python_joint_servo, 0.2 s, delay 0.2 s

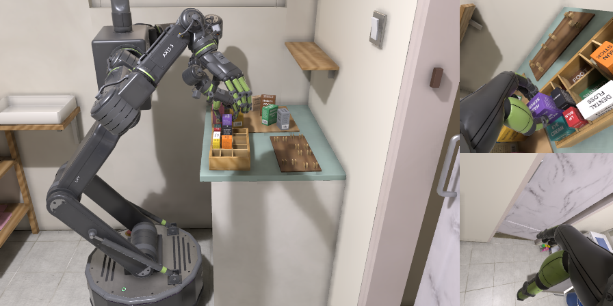R joints 142 95 -101 130 76 -111 62, 318 -444 343, -1 0 -100, 79 -62 0, 96, tips 15 -12 123, 21 106 124, 4 106 125, -13 107 122, -28 104 102. L joints 98 13 -118 129 41 -90 109, 382 27 109, 15 20 -97, -97 21 -11, 33, tips 17 -22 124, 22 -70 125, 4 -70 125, -10 -40 66, -22 -39 60. Torso joints 405. Base. Camera 171 -1453 708, 13 88 -45, 99 -15 0
right.servo_j([2.475, 1.664, -1.765, 2.264, 1.322, -1.936, 1.077])
right.gripper.move(0.096)
right.move_thumb(0.015, -0.012, 0.123)
right.move_index(0.021, 0.106, 0.124)
right.move_middle(0.004, 0.106, 0.125)
right.move_ring(-0.013, 0.107, 0.122)
right.move_little(-0.028, 0.104, 0.102)
left.servo_j([1.710, 0.226, -2.054, 2.247, 0.718, -1.578, 1.903])
left.gripper.move(0.033)
left.move_thumb(0.017, -0.022, 0.124)
left.move_index(0.022, -0.070, 0.125)
left.move_middle(0.004, -0.070, 0.125)
left.move_ring(-0.010, -0.040, 0.066)
left.move_little(-0.022, -0.039, 0.060)
torso.move(0.405)
base.move(0.000, 0.000, 0.000)

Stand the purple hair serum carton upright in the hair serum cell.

right.servo_j([2.472, 1.669, -1.768, 2.269, 1.318, -1.932, 1.077])
left.servo_j([1.627, 0.223, -2.072, 2.217, 0.637, -1.602, 1.903])
left.gripper.move(0.018)
left.move_thumb(0.017, -0.034, 0.122)
left.move_index(0.021, -0.067, 0.124)
left.move_middle(0.004, -0.068, 0.125)
left.move_ring(-0.010, -0.040, 0.067)
left.move_little(-0.021, -0.039, 0.060)
torso.move(0.407)
